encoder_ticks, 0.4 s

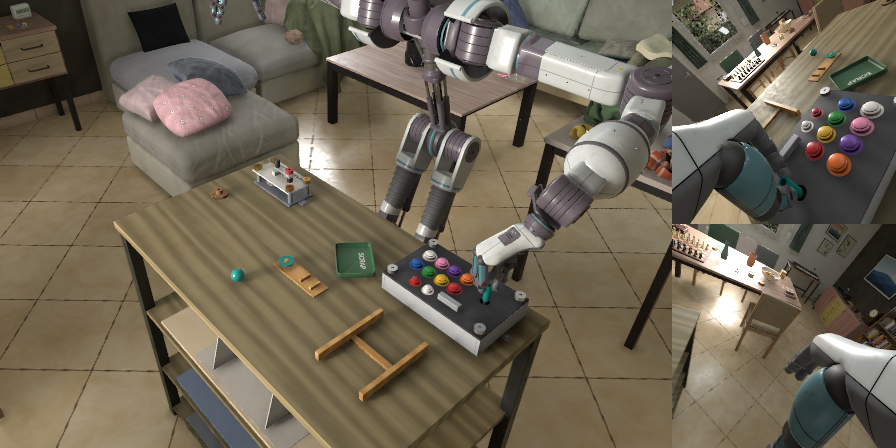R joints 115 98 -62 138 -97 99 -119, 419 -459 1312, -1 0 -100, 90 -44 -1, 119, tips 21 -14 152, 30 130 154, 6 130 155. L joints 116 100 -109 96 110 -48 -39, 528 681 1005, 1 0 -100, -91 42 -1, 1, tips 22 -42 153, 25 -71 155, 9 -55 79. Torso joints 517. Base. Camera 1390 1165 1862, -52 -61 -60, -76 65 0
3361,3160,1347,3616,941,3175,698,119,21,-14,152,30,130,154,6,130,155,3370,3181,806,3140,3299,1507,1605,1,22,-42,153,25,-71,155,9,-55,79,517,0,0,2048

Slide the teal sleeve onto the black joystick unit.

3361,3160,1347,3616,941,3175,698,119,21,-14,152,30,130,154,6,130,155,3362,3177,797,3137,3306,1524,1596,0,24,-51,151,26,-62,152,9,-55,79,517,0,0,2048
